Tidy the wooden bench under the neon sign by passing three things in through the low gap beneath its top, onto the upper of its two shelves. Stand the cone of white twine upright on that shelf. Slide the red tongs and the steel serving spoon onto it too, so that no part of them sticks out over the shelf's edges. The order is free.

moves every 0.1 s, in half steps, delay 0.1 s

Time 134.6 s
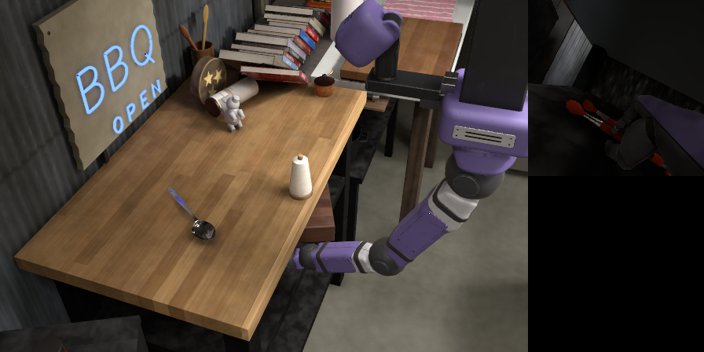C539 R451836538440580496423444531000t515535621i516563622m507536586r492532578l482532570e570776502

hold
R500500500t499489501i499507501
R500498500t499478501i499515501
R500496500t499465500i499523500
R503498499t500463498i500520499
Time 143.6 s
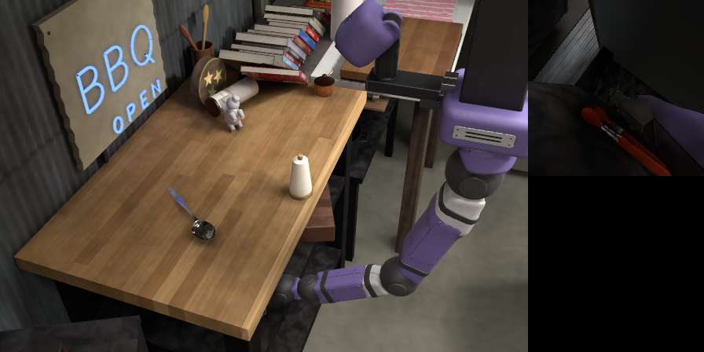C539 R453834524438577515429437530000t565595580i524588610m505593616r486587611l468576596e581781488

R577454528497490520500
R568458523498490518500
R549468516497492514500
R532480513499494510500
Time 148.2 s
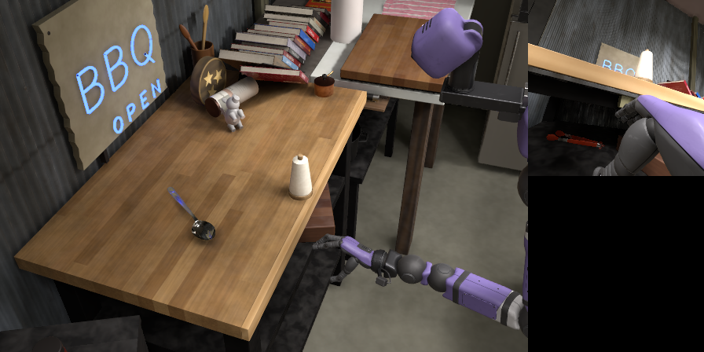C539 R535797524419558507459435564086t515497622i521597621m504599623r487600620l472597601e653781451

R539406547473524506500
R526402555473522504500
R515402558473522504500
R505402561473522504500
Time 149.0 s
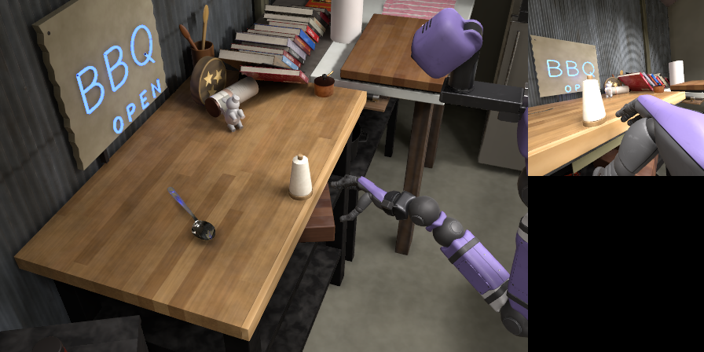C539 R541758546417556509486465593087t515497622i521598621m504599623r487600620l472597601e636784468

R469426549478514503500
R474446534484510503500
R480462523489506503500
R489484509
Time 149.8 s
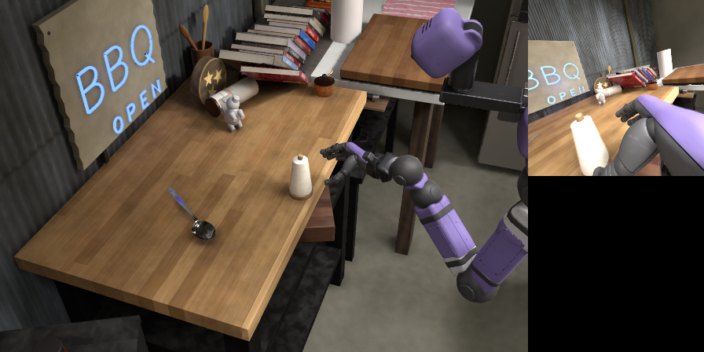C539 R534743556416554508496480598087t515497622i521598621m504599623r487600620l472597601e623782484

R489502501
R478506501
R460512499
R451516501
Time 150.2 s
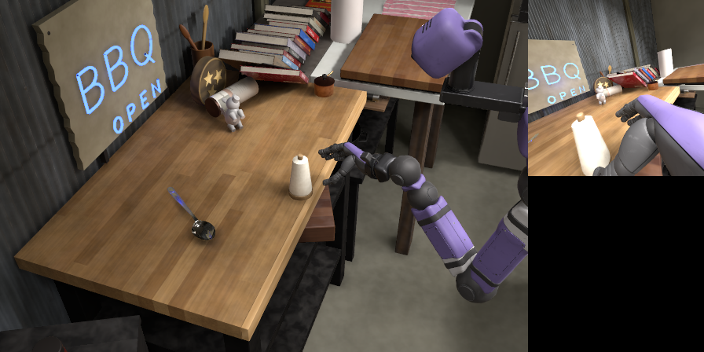C539 R532744556416554507496480598087t515497622i521598621m504599623r487600620l472597601e621782483

R449518502
R454516506
R458516505
R461512504
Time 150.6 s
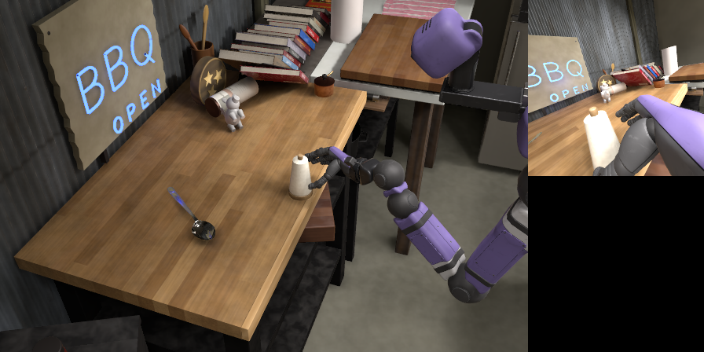C539 R522747556416554507496480598087t515497622i521598621m504599623r487600620l472597601e615780483

R467510504
R476508503
R485504501
hold
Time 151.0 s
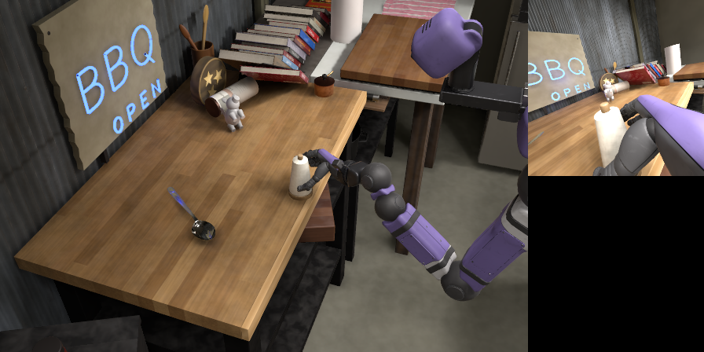C539 R515749557416554508496480598087t515497622i521598621m504599623r487600620l472597601e612779484

hold
hold
Rt500504500i500496501m500495500r500497500
Rt500505500m500494500r500496500l500499501
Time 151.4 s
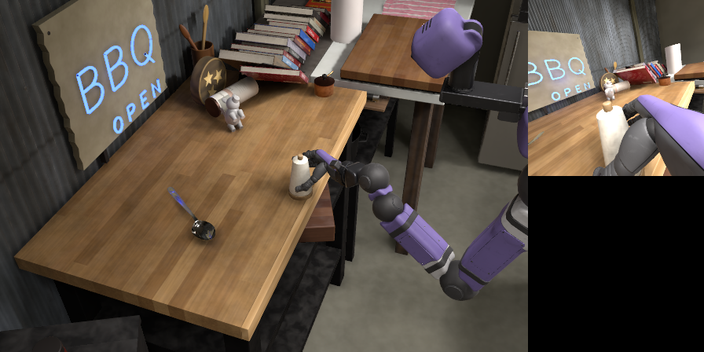C539 R515749557416554508496480598085t515497622i521598621m504598623r487599620l472597601e612779484

Rt500505500i500496501m500494500r500496500
Rt500504500i500497501m500494500r500496500l500498501
Rt500504500i500497501m500494501r500496500l501497501
Rt500504500i500496501m500495500r500496500l501496502
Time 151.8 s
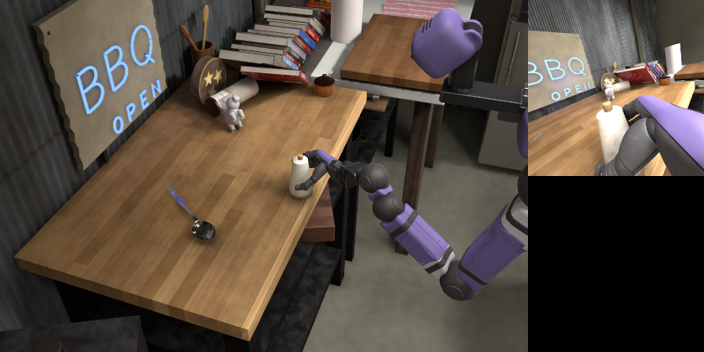C539 R515749557416554508496480598073t515503622i521593622m505589623r488594620l472595602e612779484

Ri500495501m499495500r500496500l500498501
Rt500503500i500495501m499495500r500496500
Ri500495500m500495500r500496500l500497501
Rt500503500i500496500m500495500r500496500l500496501
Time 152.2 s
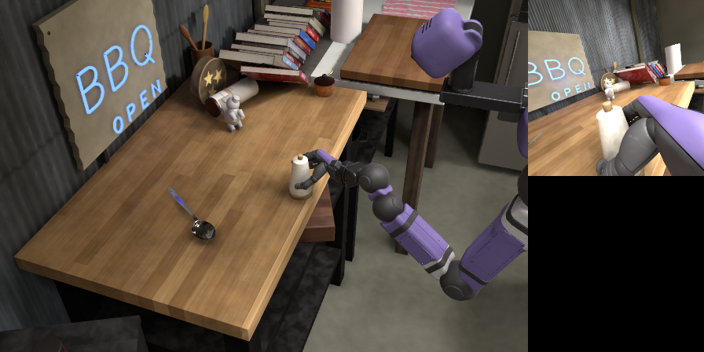C539 R515749557416554508496480598063t515507622i521586623m504583623r488589620l472592603e612779484

Rt500503500i500497500m500495500r500496500
Rt500503500i500495500m500495500r500496500l500501500
Rt500503500i500495500m500495500r500496500l500503499
Rt499503500i500496500m500495500r500496500l500501500
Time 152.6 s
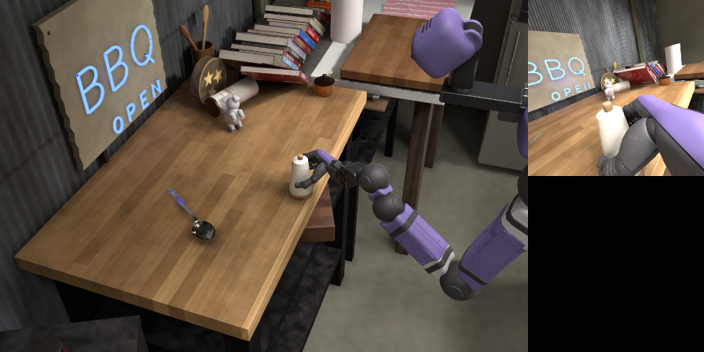C539 R515749557416554508496480598053t516511622i521581623m504577623r488584620l472591604e612779484

Rt499504500i500496500m500495500r500496500l500497501
Rt500499500i500495500m500499500r500495500
Ri500495500r500495500l500497501
R500502500i500494500m500501500r500495500
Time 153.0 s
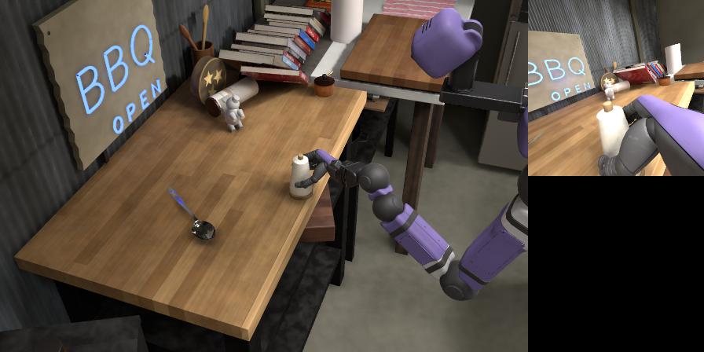C539 R515749557416554508496480598050t515510622i521576623m504575623r488578620l472588605e612779484

Rt500510499i500497500m500497499r500492500l501494502
Rt501526495i500489498m500492498l501486503
Rt503539489i499481496m500488497l500485503
Rt503540487i499478495m501488497r500492498l500490501
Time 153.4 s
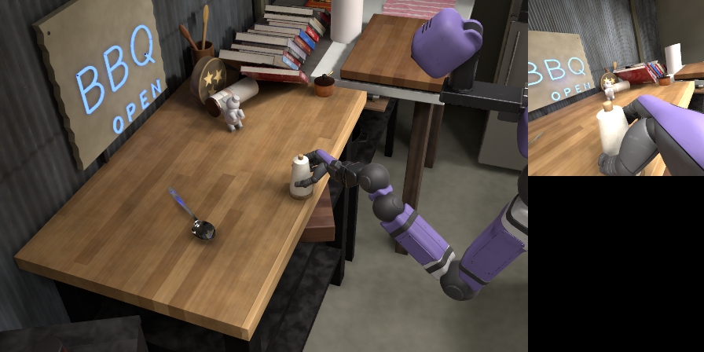C539 R515749557416554508496480598043t516515622i521573623m504573623r487573620l472575608e612779484

R500498500t502540485i499478494m501486496r500491498l500495500
R500486500t502540485i500478495m501486496l500496500
R503472499t501537487i500482496m500488497r501494499
R507456498t501530491i500487498m500491498r501495499
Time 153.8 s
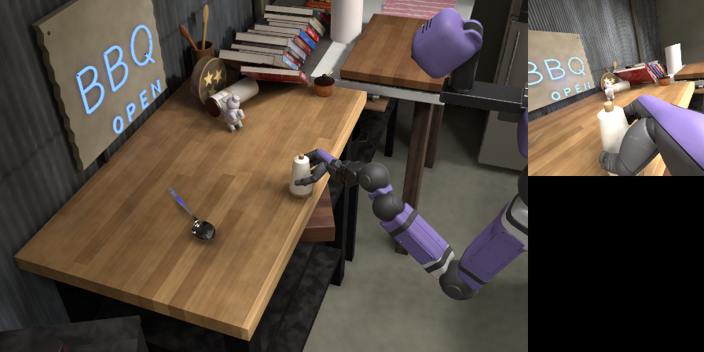C539 R515747556417555508496480598038t516516622i521569622m504570622r487570619l472569608e611779485

R516452495t502535488i499485496m500491497
R521458492t503538486i499483496m501489497r500494499
R522468490t503540484i499482495
R513482494
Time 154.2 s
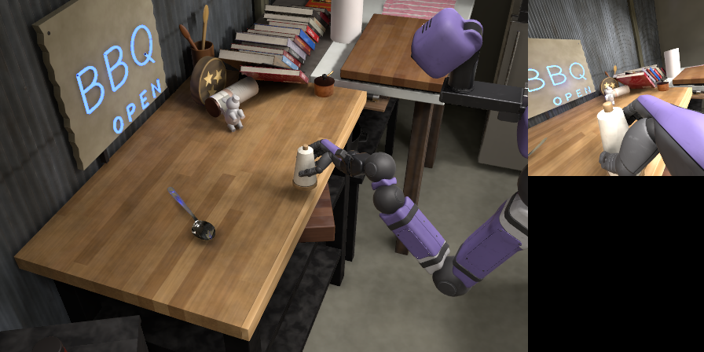C539 R519739555416554507496480598038t516516622i521569622m504570623r487569620l472568608e607778486

R505492497m500489496r501494498
Rr501493498
hold
hold
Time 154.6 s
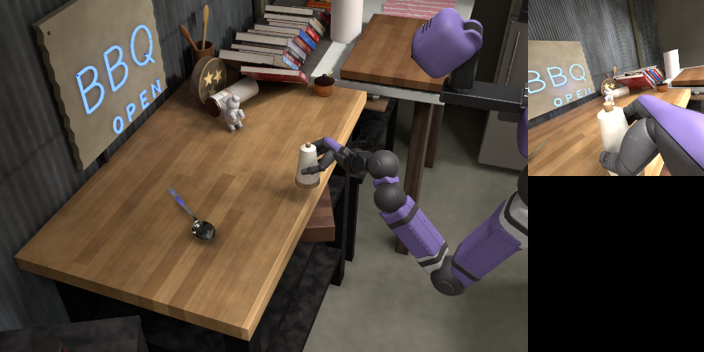C539 R520738555416554508496480598038t516517622i520569622m504570622r488569619l472568608e606777486

hold
hold
R499500504
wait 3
R516500497t502539485r500495499
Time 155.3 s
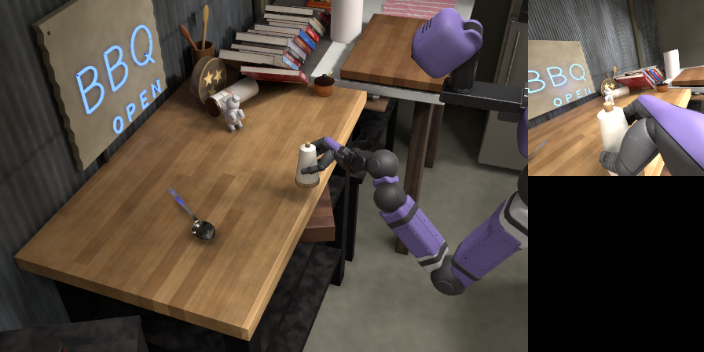C539 R519738555416554508496480598038t516517622i520569622m504570622r488569619l472568608e606777486

R534502494
R559508488500502500500
R575514483502504501500
R585534478502508501500
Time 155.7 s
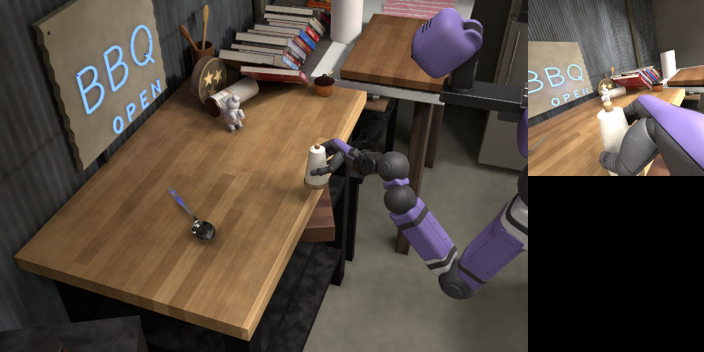C539 R530739553416554509497480598038t516517622i520569622m504570622r487569619l472568608e615780483

R585558473501508498500
R566580471498508499500
R542596474500508500500
R518606478500506500500
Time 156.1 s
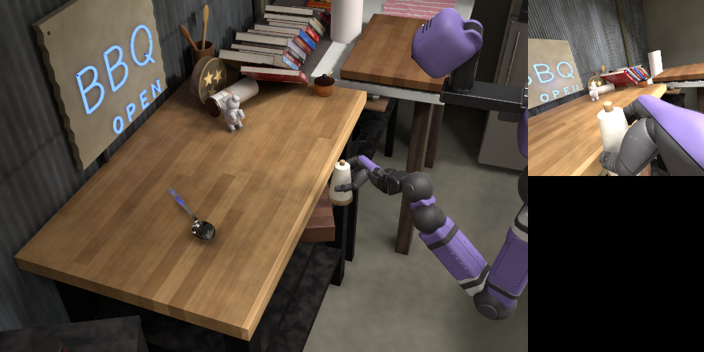C539 R544754548417555514503480598038t516517622i520569622m504570622r487569619l472568608e635784469

R502610482500504500500t501539485m501489497r501494499
R490610484
R484612486
R478610491
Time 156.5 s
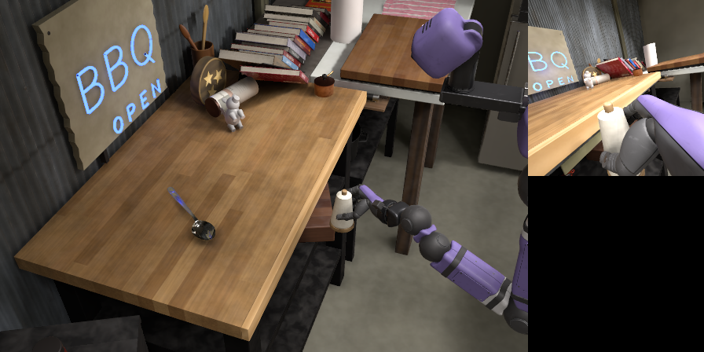C539 R542777545418555516505479598038t515517622i520569622m504570623r488570620l472568608e646783461

R475610494
R469606498499502502500
R463606498
R450600504
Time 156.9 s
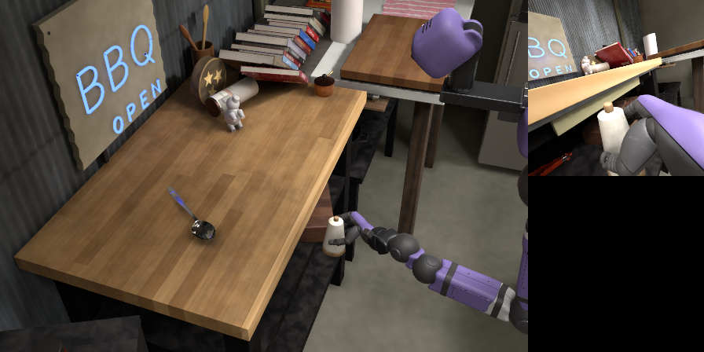C539 R536799544417554516506479598038t514517622i520569622m504571623r488570620l472568608e646784462

R440592510
R425574517
R411558525
R400540534
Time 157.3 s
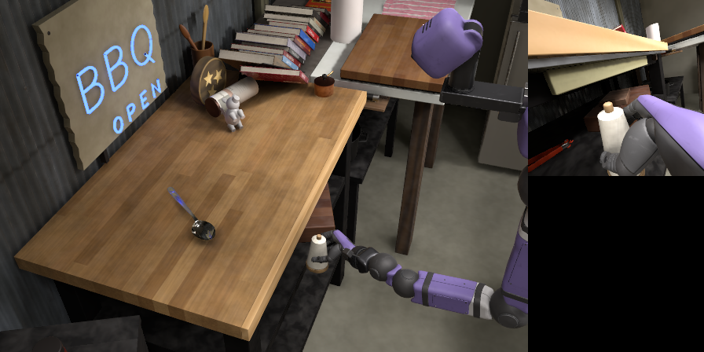C539 R522815547417554516506479598038t514517622i520569622m504571623r488570620l472568608e633784469

R398528540
R409524539
R423524536499500497500
R448526525
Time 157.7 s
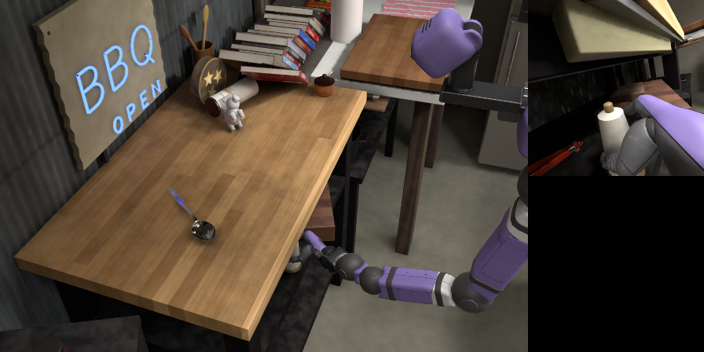C539 R503821555417554516506479598038t514517622i520569622m504571623r488570620l472568608e613781479

R470524515
R490518505
R497506501
hold
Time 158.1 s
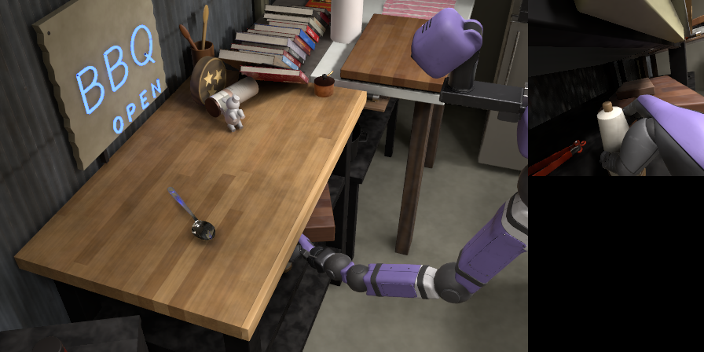C539 R499824557418555516506480598038t515517622i520569622m504570623r488570620l472568608e607779481

hold
Rt501521495i500491499m500494499r500496499
Rt499500500i500499500m500499500r500499500
Rt500499500i500501500m500501500r500502500l500502500
Rt499498500i500502500m500503500r500503500l500503500
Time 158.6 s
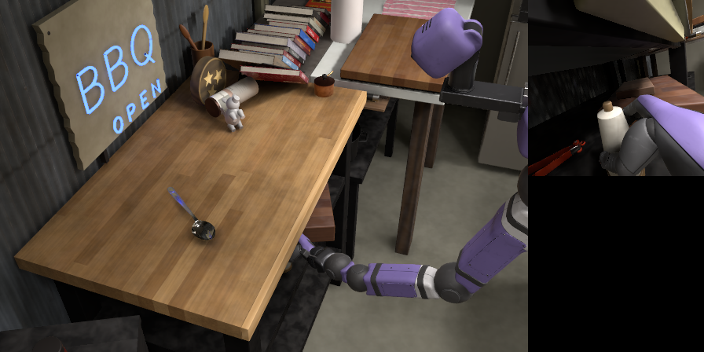C539 R499824557418555516506480598042t516514623i520571623m504571623r487570620l472568608e608779481

Rt499498499i500503500m500504500r500504500l500505500
Rt499495499i500507500m500508499r500507500l500512499
Rt499488499i500515500m500515500r500515500l500517497
Rt499483499i500525497m500521500r500521500l499521494
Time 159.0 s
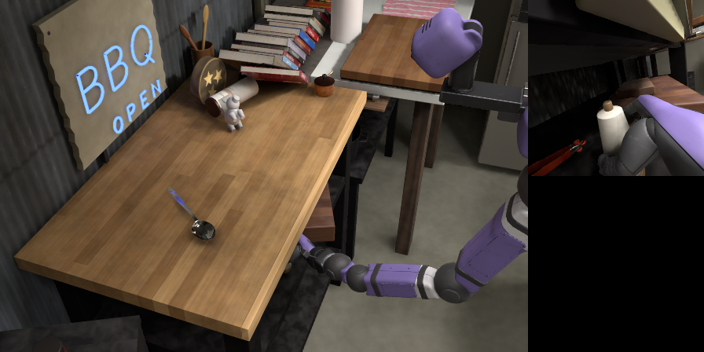C539 R499824557418555516506480598054t515510622i521578623m504579623r487577620l472578607e607779481

Rt500487500i500518497m500517500l500515495
Rt500494500i501508498r500511499l500509496
Rr500506499
Rt500501500
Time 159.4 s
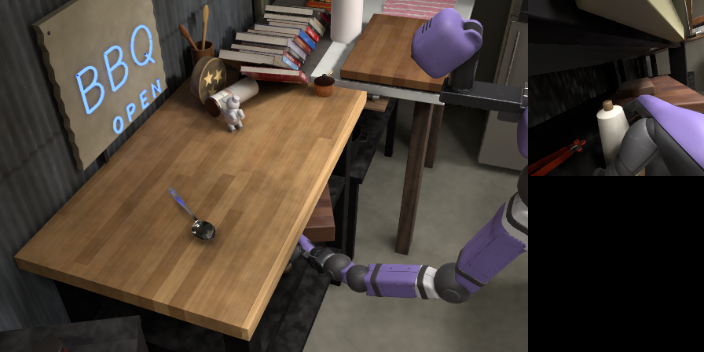C539 R499824557418555516506480598088t515495622i521598620m504598623r487597620l472596601e607779481

hold
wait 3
R507500498
R522498497
R543498491
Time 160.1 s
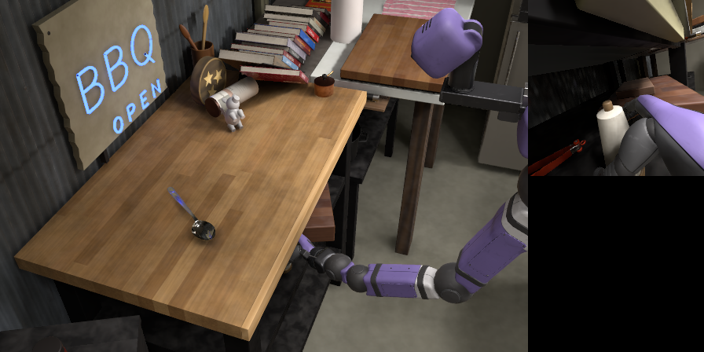C539 R499824556418555516506480598087t515496622i521598621m504599623r487600619l472597601e609779481

R559496488
R570496485
R575494485
R579492484
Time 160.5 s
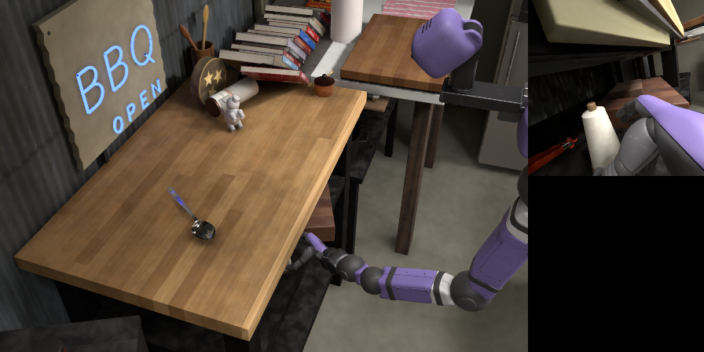C539 R512824554418555516506480598087t515496622i521598621m504599623r487600619l472597601e623783475

R584490482
R577490483
R559494486
R532496494
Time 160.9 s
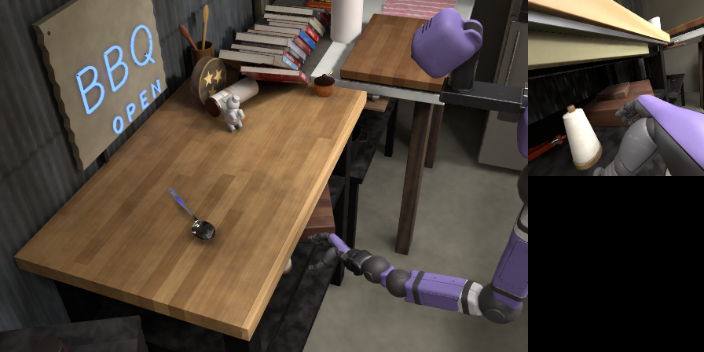C539 R528822551418555516506480598087t515496622i521598621m504599623r487600619l472597601e636784468

R513496498
hold
hold
hold
